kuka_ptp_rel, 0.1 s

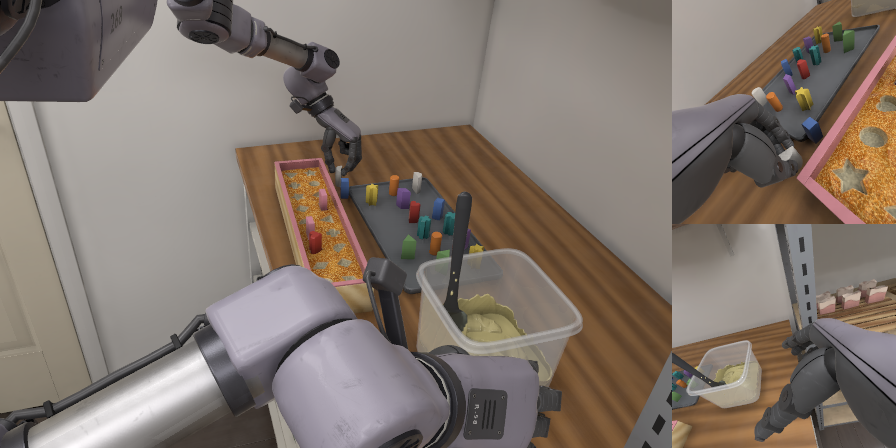R joints -22 40 135 50 -50 50, 393 -232 297, 4 73 -68, 99 -12 -7, 96, tips 15 -12 123, 26 105 124, 5 106 125, -16 106 122, -40 102 103. L joints -2 50 50 102 -53 -71, 317 606 44, -5 -17 -98, -96 29 0, 12, tips 15 -30 124, 21 -58 125, 5 -56 125, -11 -40 66, -27 -38 60. Torso joints 754. Base. Camera 255 -588 698, 4 83 -56, 100 -3 3

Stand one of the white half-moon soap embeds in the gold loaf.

R: PTP_REL {A1 0.01, A2 -0.13, A3 0.01, A4 -0.03, A5 -0.08, A6 -0.05}
L: PTP_REL {A1 -3.26, A2 2.10, A3 4.54, A4 1.41, A5 1.45, A6 2.87}
L: GRIP(0.0)
L: SET_thumb({thumb_x 0.4, thumb_y -4.4, thumb_z -1.4})
L: SET_middle({middle_x 0.0, middle_y 1.4, middle_z -0.8})
L: SET_ring({ring_x 0.1, ring_y 0.0, ring_z -2.1})
L: SET_little({little_x 0.0, little_y 0.0, little_z -2.1})
